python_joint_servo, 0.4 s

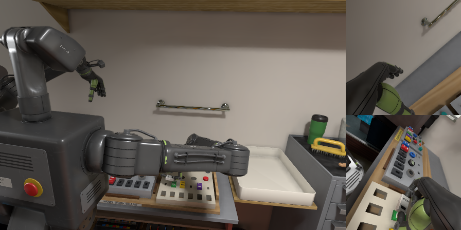R joints 70 62 -88 94 115 -56 -68, 438 -252 88, 0 0 -100, 7 100 0, 21, tips 16 22 106, 17 71 108, 6 45 63, -10 42 56, -22 41 51. L joints 103 36 -69 97 71 -98 56, 528 147 427, 0 0 -100, -100 0 0, 96, tips 15 12 123, 21 -106 124, 4 -106 125, -13 -107 122, -28 -104 102. Torso joints 462. Base. Camera -393 -434 681, 93 20 -31, 22 -98 3
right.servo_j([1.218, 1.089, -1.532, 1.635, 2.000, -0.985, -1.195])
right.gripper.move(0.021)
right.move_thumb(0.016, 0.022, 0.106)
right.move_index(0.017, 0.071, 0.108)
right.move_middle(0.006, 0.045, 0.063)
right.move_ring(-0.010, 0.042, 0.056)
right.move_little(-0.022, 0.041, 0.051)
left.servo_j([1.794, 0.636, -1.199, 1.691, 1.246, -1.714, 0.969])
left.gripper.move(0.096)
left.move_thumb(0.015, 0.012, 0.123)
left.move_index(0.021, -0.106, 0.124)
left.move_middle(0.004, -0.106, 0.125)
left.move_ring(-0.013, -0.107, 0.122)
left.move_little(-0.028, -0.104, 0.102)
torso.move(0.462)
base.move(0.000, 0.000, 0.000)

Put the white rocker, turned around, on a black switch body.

right.servo_j([1.248, 0.793, -1.532, 1.538, 2.005, -1.297, -1.537])
right.gripper.move(0.006)
right.move_thumb(0.016, 0.028, 0.105)
right.move_index(0.018, 0.064, 0.105)
right.move_ring(-0.010, 0.042, 0.057)
right.move_little(-0.021, 0.041, 0.051)
left.servo_j([1.794, 0.636, -1.199, 1.691, 1.247, -1.715, 0.970])
